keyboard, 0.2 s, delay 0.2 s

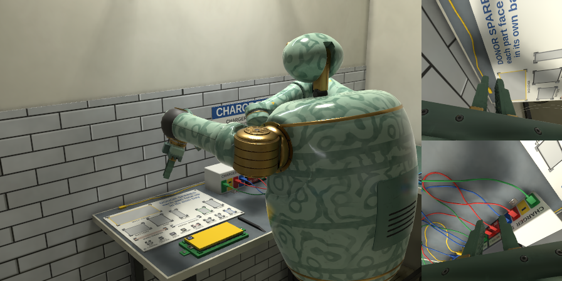R 145 469 1414, -2 94 33, -100 0 -4, 26. L -177 496 1404, -37 93 -7, 18 0 -98, 13. Base. Camera 604, -1 26 97, 100 3 0

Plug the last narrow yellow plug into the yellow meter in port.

B 6 28 1.8
